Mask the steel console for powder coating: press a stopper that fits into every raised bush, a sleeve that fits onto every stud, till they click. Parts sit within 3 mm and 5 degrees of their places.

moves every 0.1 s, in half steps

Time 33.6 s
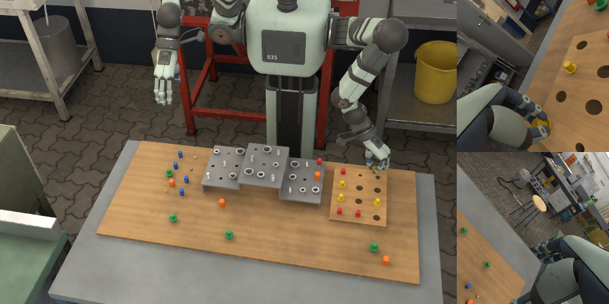C545 R447712523500600500477500403080t513490603i518589604m503590605r489590602e491655604 L593795517499600500422499562005t513472604i520455605m505452605r492466550e594686539

L406466500500536500500
L403470500500538500500
L404472501500538500500
L404474501500538500500e456484513
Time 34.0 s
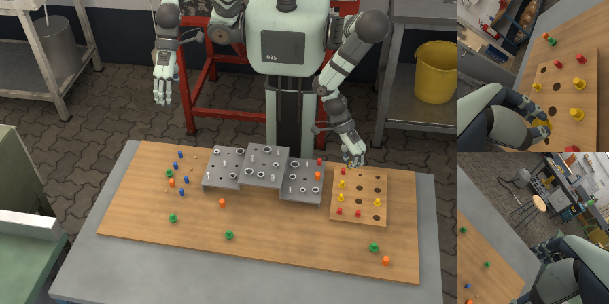C545 R447712523500600500477500403080t513490603i518589604m503590605r489590602e491655604 L573789517499600500441499581005t513472604i520455605m505452605r491465549e583681542

L406474500500538500500e462486512
L405476498500538500500e465488512
L403480500500540500500e462492512
L401494501500540500500e460504504
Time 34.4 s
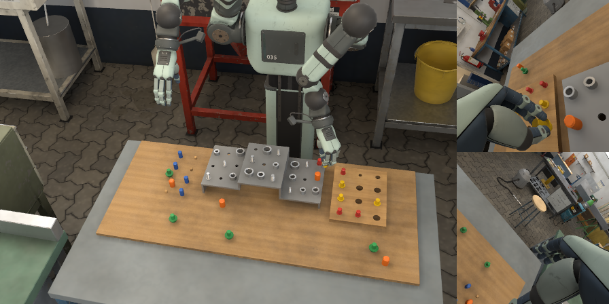C545 R447712523500600500477500403080t513490603i518589604m503590605r489590602e491655604 L553784517500600501466499594005t513472604i520455605m505452605r491465549e574678545

L403506500500538500500
L413520500500534500500
L425524500498532501500
L448528500499522503500
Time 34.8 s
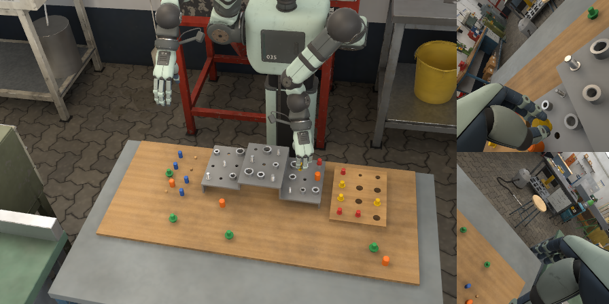C545 R447712523500600500477500403080t513490603i518589604m503590605r489590602e492655604 L534787516500600501491499600005t513472604i520455605m505452605r491465549e565682545

L469528500501512502500
L489520502500506500500
hold
hold
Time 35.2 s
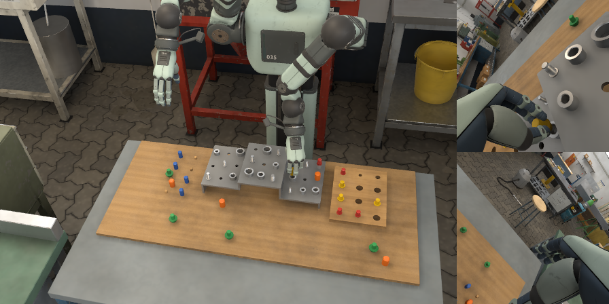C545 R447712523500600500477500403080t513490603i518589604m503590605r489590602e492655604 L530792516500600501497499600005t513472604i520455605m505452605r491465549e562685543

hold
L501498502
L501500502
L503506501
L503512501500498500500
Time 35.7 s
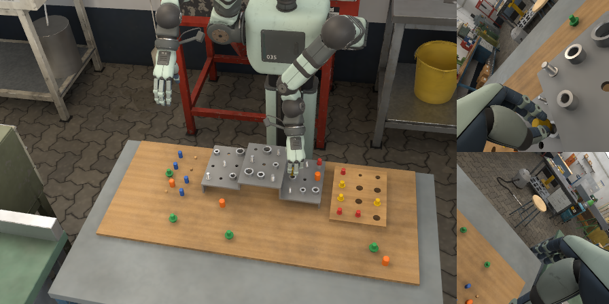C545 R447712523500600500477500403080t513490603i518589604m503590605r489590602e491655604 L530792516500600501497499600005t513472604i520455605m505452605r491465549e562686543

L503516501
L503516501
L501514502
L501512502
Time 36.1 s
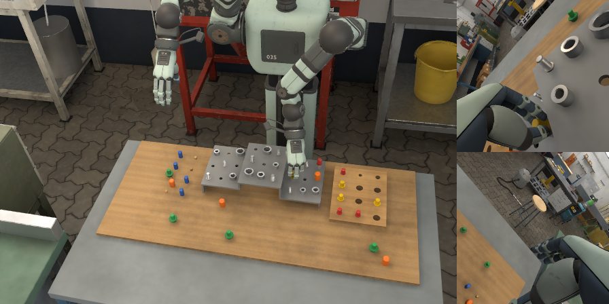C545 R447712523500600500477500403080t513490603i518589604m503590605r489590602e491655604 L530795516500600501496499600005t513472604i520455605m505452605r491465549e560688542

L501522502
L501530502
L502528503
hold
